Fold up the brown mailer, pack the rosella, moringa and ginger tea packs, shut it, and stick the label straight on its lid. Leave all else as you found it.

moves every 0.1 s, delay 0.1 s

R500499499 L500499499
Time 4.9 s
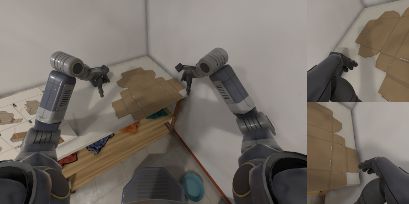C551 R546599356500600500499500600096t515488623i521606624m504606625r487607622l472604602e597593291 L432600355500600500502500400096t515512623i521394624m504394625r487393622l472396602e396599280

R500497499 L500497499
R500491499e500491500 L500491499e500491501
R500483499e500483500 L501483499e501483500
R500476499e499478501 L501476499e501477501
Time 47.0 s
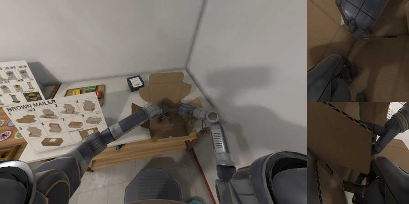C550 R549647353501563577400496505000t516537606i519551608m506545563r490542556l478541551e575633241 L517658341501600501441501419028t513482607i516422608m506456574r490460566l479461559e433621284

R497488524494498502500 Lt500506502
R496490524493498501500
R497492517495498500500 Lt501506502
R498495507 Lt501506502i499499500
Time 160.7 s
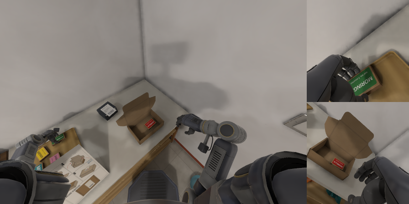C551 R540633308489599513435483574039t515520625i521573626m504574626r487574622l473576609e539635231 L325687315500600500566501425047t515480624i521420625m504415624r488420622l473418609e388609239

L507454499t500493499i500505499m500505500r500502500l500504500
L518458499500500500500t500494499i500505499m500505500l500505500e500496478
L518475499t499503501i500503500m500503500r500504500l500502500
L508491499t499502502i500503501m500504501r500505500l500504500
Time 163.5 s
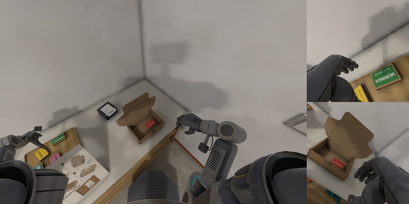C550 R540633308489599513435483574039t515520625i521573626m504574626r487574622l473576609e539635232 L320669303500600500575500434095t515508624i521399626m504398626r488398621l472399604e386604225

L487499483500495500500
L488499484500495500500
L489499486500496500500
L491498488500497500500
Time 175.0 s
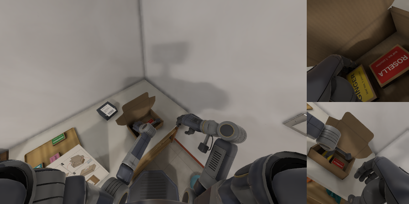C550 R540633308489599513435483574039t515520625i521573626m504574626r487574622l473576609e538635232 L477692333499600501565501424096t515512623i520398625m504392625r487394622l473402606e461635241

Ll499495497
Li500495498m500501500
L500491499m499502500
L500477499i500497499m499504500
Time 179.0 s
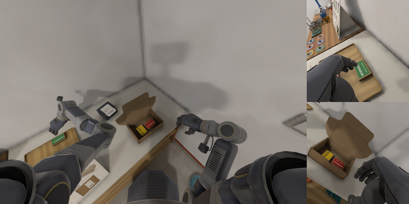C551 R540633307489599513435483574039t515520625i521573626m504574626r487574622l473576609e538635231 L344665329483596521579501561096t515512623i521394624m504394625r487394622l472397603e442615292

L459506474500496499500
L464505477500497499500
L473503483500498500500
L488500491
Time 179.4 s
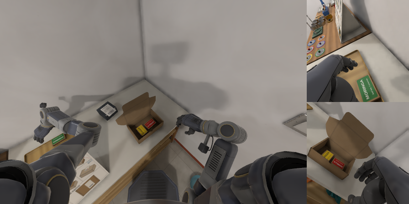C551 R540633307489599513435483574039t515520625i521573626m504574626r487574622l473576609e539635231 L326668319483597520576500565096t515512623i521394624m504394625r487394622l472397603e427611291

hold
hold
hold
hold
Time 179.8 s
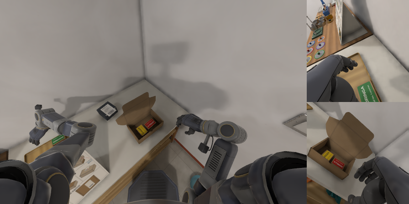C551 R540633307489599513435483574039t515520625i521573626m504574626r487574622l473576609e539635231 L323669317483596520575500566096t515512623i521394624m504394625r487394622l472397603e424611291

hold
hold
L502498499
L502498499
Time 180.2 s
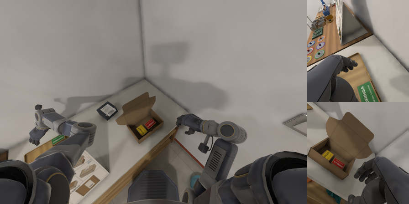C551 R540633307489599513435483574039t515520625i521573626m504574626r487574622l473576609e539635231 L323669317483596520575500566096t515512623i521394624m504394625r487394622l472397603e424611291

hold
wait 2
L501501499t500496502i500501501l500501501
L502511499t500494502r500504500l500502501
L502521498t500490503i500503501m500502500
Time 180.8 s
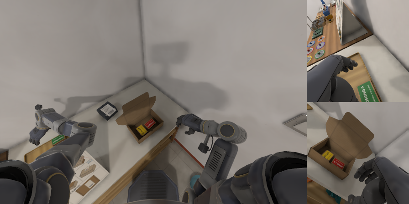C551 R540633307489599513435483574039t515520625i521573626m504574626r487574622l473576609e539635231 L323669317483596520575500566096t515512623i521395624m504394625r487394622l472397603e424611291

L502529498t500499500i500503501m500504500
L502533499
L502529499
L501522499
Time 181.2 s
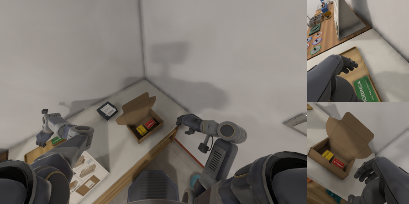C551 R540633307489599513435483574039t515520625i521573626m504574626r487574622l473576609e539635231 L324681317483597520575500566094t515507624i521398625m504397625r488398622l472399604e421613287

L501518499500500500500
L501516499
L501509499
L501502499
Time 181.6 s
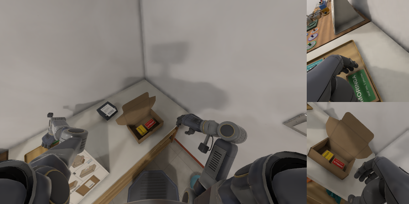C551 R540633307489599513435483574039t515520625i521573626m504574626r487574622l473576609e539635231 L324691317483597519575500566095t515508624i521398625m504398625r488398622l472399604e415612284

hold
hold
Lt500494501i500504500m500504500r500504500
Lt500493501i500505500m500505500
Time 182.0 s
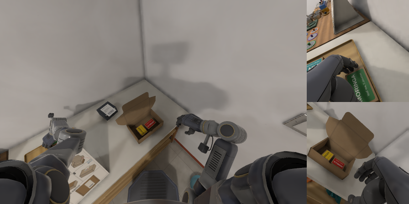C550 R540633307489599513435483574039t515520625i521573626m504574626r487574622l473576609e539635231 L323691317482597519575501566095t515508624i521398625m504398625r488398622l472399604e414612284

Lt500494500i500504500m500505500r500505500
Lt500496500i500504500m500506500r500505500
Lt500496500i500505500m500506500r500505500
Lt500501500i500499500m500506500r500506500
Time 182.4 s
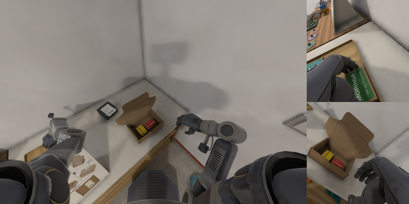C550 R540633307489599513435483574039t515520625i521573626m504574626r487574622l473576609e539635231 L323691317482597519575501566084t515502624i521404625m504402625r488402621l472399604e414612284

Lt500498500i500501500m500501500r500507500l500497498
Lt500493501i500503501
Lt500487501i500506501m500502501r500501501l500498499
Lt500485501i500506501m500503501r500501501
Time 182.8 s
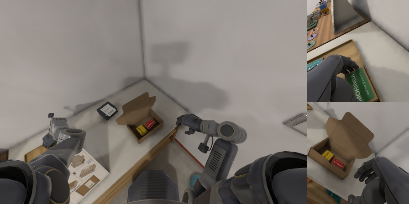C550 R540633307489599513435483574039t515520625i521573626m504574626r487574622l473576609e539635231 L323691317482597519575501566082t516502624i521405626m504405625r488406621l472396602e414612284

hold
Lt499488501m500504500r500501500
hold
hold
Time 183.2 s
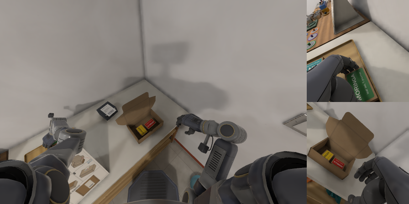C550 R540633307489599513435483574039t515520625i521573626m504574626r487574622l473576609e539635231 L323691317482597519575501566080t516500625i521405626m504404625r488405621l472396602e414612284

hold
hold
L502498499
L502485499e511500509
L501470499
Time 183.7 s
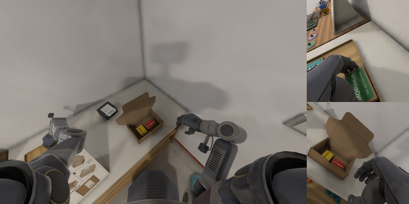C551 R540633307489599513435483574039t515520625i521573626m504574626r487574622l473576609e539635231 L324690317483597519575500566080t515500625i521405626m504405625r488405621l472396602e414612284

L503459500
L507456501
L516460507500501500500
L526467514501502500500
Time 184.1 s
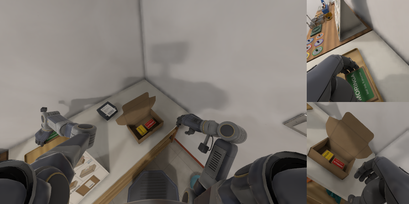C551 R540633307489599513435483574039t515520625i521573626m504574626r487574622l473576609e539635231 L326673317483596520575500566080t515500625i521405626m504405625r488405621l472396602e424612290

L537478521501503501500
L543487524501504501500e537506503
L546492525501504501500
L546492526501504501500
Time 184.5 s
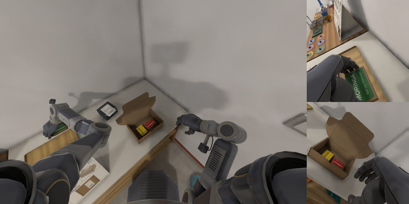C551 R540633307489599513435483574039t515520625i521573626m504574626r487574622l473576609e539635231 L342665327483596522579500562080t515500625i521405626m504405625r488405621l472396602e439614292

L545493525501503501500
L545493525501504501500
L547493522501505501500
L548493516501505501500e529504490
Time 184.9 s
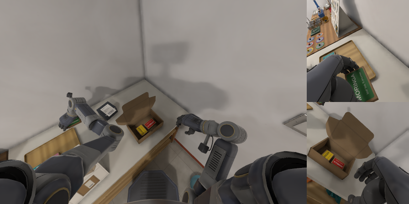C551 R540633307489599513435483574039t515520625i521573626m504574626r487574622l473576609e539635231 L362662338482595525582501557080t515500625i521405626m504405625r488405621l472396602e452617290

L550494506501507501500
L551496494500509500500
L548498481500510500500
L544499472500510500500
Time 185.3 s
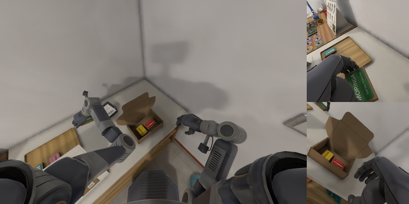C551 R540633307489599513435483574039t515520625i521573626m504574626r487574622l473576609e538635231 L384660339484595527588502547080t515500625i521405626m504405625r488405621l472396602e465622280

L541500467499510500500
L540500466499511500500e496521438
L536500468499510500500e482518439
L532500471499509500500e461515443
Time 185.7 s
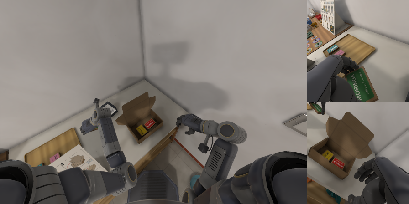C550 R540633307489599513435483574039t515520625i521573626m504574626r487574622l473576609e538635231 L402660326487595529594503533080t515500625i521405626m504405625r488405621l472396602e468632254

L529500474499508499500e435511450
L527499477499508499500
L527501477499507500500
L531501476499508500500
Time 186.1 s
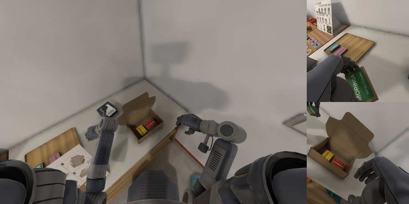C550 R540633308489599513435483574039t515520625i521573626m504574626r487574622l473576609e539635232 L415659316490595531598504521080t515500625i521405626m504405625r488405621l472396602e442636233

L539501474498511499500
L545501474498513499500
L548501479498514500500
L549501488498516500500e495500510
